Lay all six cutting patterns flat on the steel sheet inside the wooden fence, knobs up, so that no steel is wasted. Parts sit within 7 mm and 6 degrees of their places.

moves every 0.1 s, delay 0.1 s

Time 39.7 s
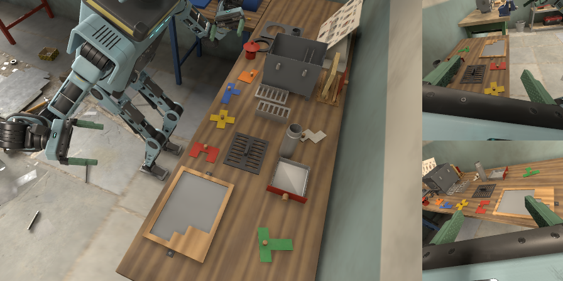C554 R419661368595531509505512401110e348696418 L514654496478523405412537530110e501707581

hold
R500498500 L500497500e501495505
R500491500e498492500 L500491500e504485514
R500484500e497484500 L500483501500500499500e504475520
R500477500500500499500e497479499 L500477501e504468519
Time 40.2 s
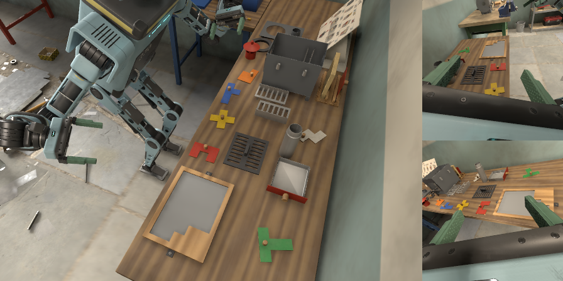C554 R419658368595531509505512401110e348694418 L514651496478524405412537530110e502704583

R499473500e497476498 L500472500e505465517
R499473500e498477497 L499472500500500500500e504466514
R500477500499500500500e499479498 L499476500e500470511
R500479500e499480500 L500479500e497472510
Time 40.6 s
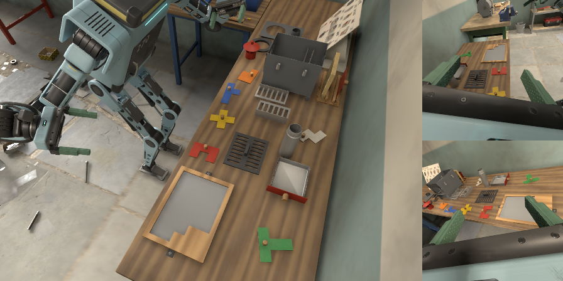C554 R418646368595530509505512401110e347684417 L514639497478524405413538530110e505689590

R500479500e498480500 L500480500e496472510
R500479500e498479500 L500479500e496471510
R500481500e498480500 L500481500e494471511
R500484500e498481501 L501485500e492472512
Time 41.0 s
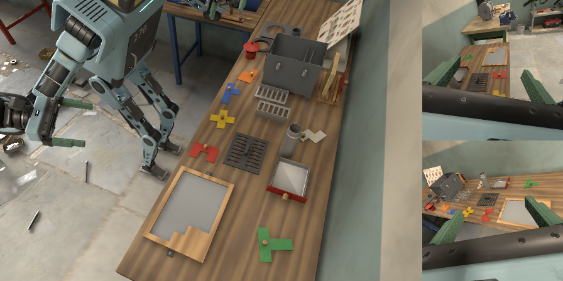C554 R418637368595530509506511401110e346675416 L514629496478523405413538530110e504676594

R501490500501500501500e498484503 L501492500e489476512
R501498500e498491502 L501500500500500501500e493486510
hold
hold
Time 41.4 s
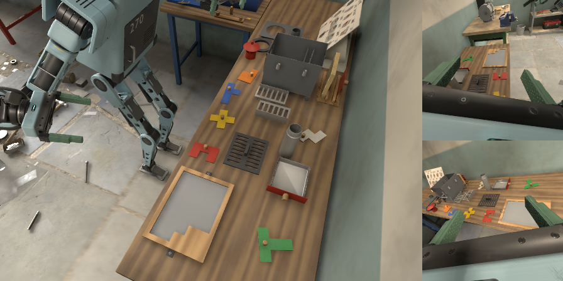C554 R419634368595531509505512401110e345668417 L514628496478523405412537530110e500666599

L500496500
hold
R501500501500500500460
R505504505500499501460
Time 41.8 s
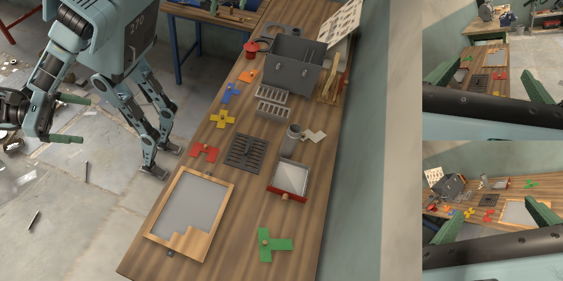C554 R419634368595531509505512401109e345669417 L514627496478523405412537530110e500667600

R511509510499498501460
R519516518499497502460
R525522524499497502465
R530526528498496503500
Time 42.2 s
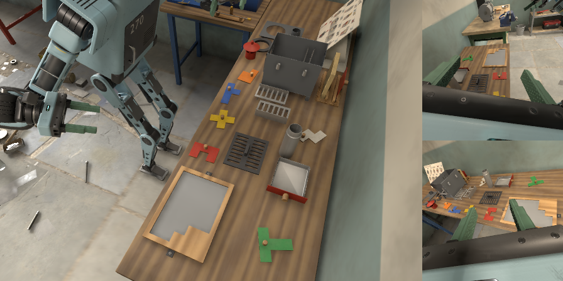C554 R425640374593534512508511401051e346671419 L514627496478523405412538530110e500667600

R533529530498495503500
R533531529498495503500
R533532525498495503500
R535534522498495503500
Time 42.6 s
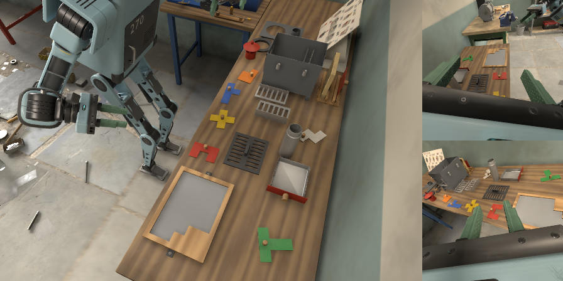C554 R439653387591538517515509401038e348676426 L514627496478523405412538530110e500667600

R536536520498495503500
R535535521498496503500
R534533523498496503500
R534531526498496503500
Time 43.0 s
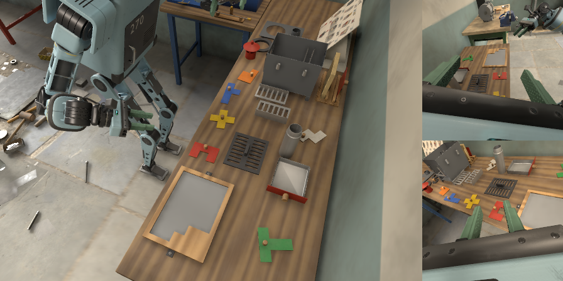C554 R455668396588542522521507403038e353680428 L514627496478523405412538530110e500667600

R534530529498496503500
R533528533498495503500e519512506
R531526536498495503500
R529523538498496503500
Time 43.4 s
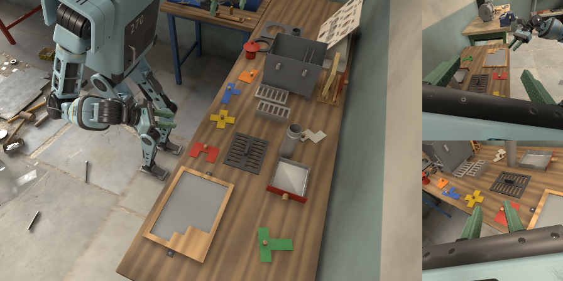C554 R470681410584547527528505404038e360685429 L514627496478523405412538530110e500666600

R528522540498496503500
R527522541498495503500
R527523539498495503500e524512514
R530525536498495503500e527512514
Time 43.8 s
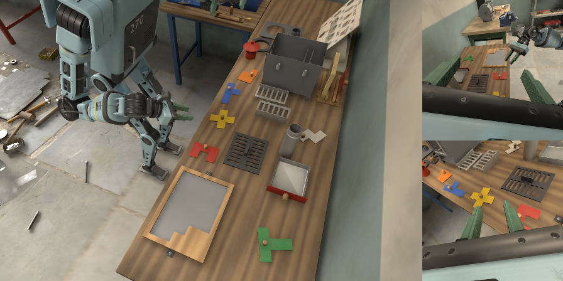C554 R483691427580551531534503406038e369689433 L514627496478523405412538530110e500666600

R532527533498495502500e529510512
R533529531497495502500e529508512
R532529531497495503500e530507512
R530527529498495503500e530506511
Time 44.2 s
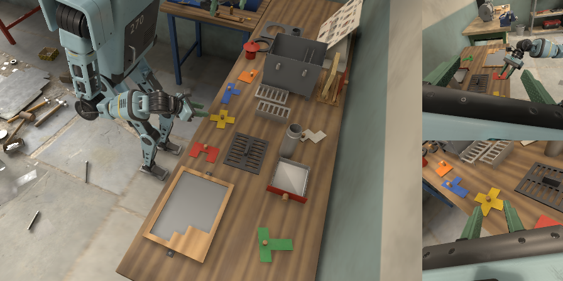C554 R497704442576555535541501409038e381694439 L514627496478523405412538530110e500666600

R528526527498495502500
R523523521498497501500
R518519515499498501500
R512515509
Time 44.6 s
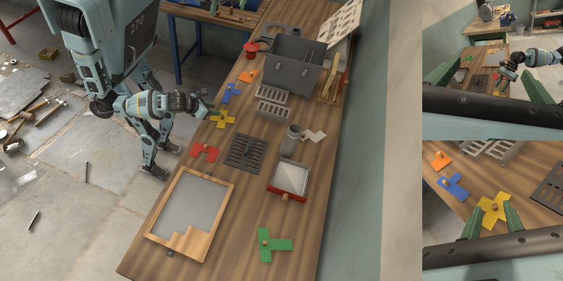C554 R508715452572559538547500411038e393696444 L514627496478523405412538530110e500667600

R507510505
hold
R500501500
hold
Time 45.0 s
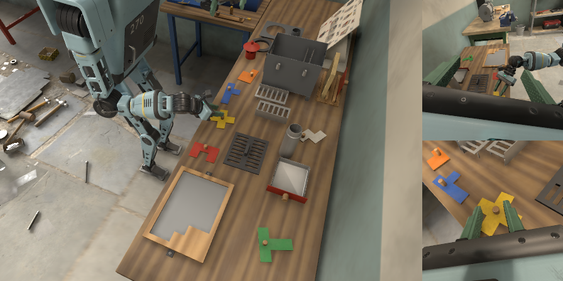C554 R511718454571559538547500412038e396696445 L514627496478523405412538530110e500667600

hold
R504507501
R508515503
R510518504
R509518504
